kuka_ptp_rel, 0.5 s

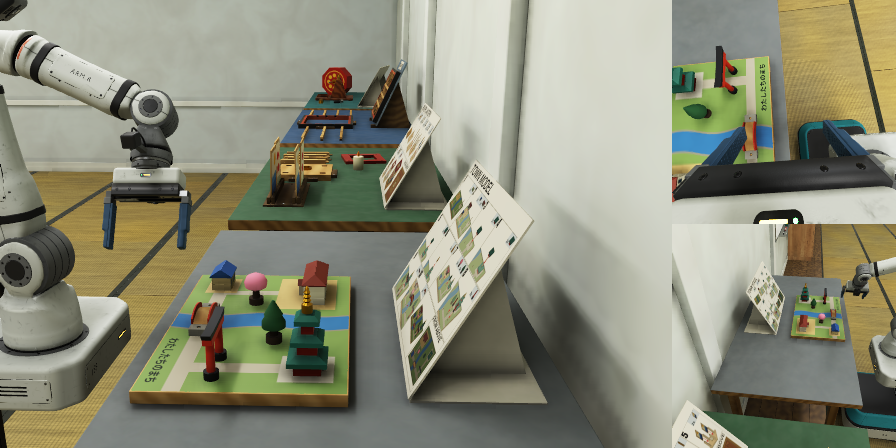R joints 9 -18 131 -33 65 94, 327 -154 164, 1 -50 -86, -100 -1 -1, 110. Torso joints 285. Base. Camera 673 -1194 495, -3 96 -28, 100 3 0

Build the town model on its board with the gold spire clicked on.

END
